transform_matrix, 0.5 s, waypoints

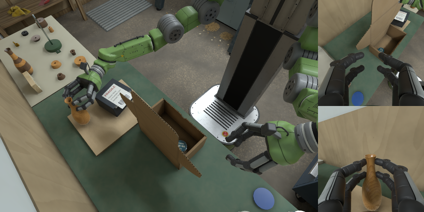R 839 -247 1014, 90 44 3, 44 -90 0, 15, tips 18 -16 145, 18 15 145, -18 18 146, -18 -18 146. L 594 260 1111, 43 -51 -75, -77 -64 0, 32, tips 18 24 146, 18 -24 146, -18 -24 146, -18 24 146. Base. Camera 828 266 1610, -31 -41 -86, -75 66 -5
right matrix: -0.027 0.443 0.896 0.839 -0.012 -0.897 0.442 -0.247 1.000 0.002 0.030 1.014; gripper: 0.015; thumb: 0.018 -0.016 0.145; index: 0.018 0.015 0.145; middle: -0.018 0.018 0.146; ring: -0.018 -0.018 0.146
left matrix: 0.479 -0.766 0.428 0.594 -0.572 -0.643 -0.509 0.260 0.665 -0.001 -0.746 1.111; gripper: 0.032; thumb: 0.018 0.024 0.146; index: 0.018 -0.024 0.146; middle: -0.018 -0.024 0.146; ring: -0.018 0.024 0.146
base: 0.000 0.000 0.000

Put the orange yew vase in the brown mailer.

right matrix: 0.034 0.507 0.861 0.772 0.339 -0.817 0.467 -0.218 0.940 0.276 -0.200 1.098; gripper: 0.000; thumb: 0.019 0.012 0.129; index: 0.018 -0.024 0.119; middle: -0.018 -0.024 0.118; ring: -0.018 0.024 0.118
left matrix: 0.475 -0.766 0.432 0.593 -0.570 -0.642 -0.513 0.261 0.671 -0.003 -0.742 1.111
base: 0.001 -0.001 0.000
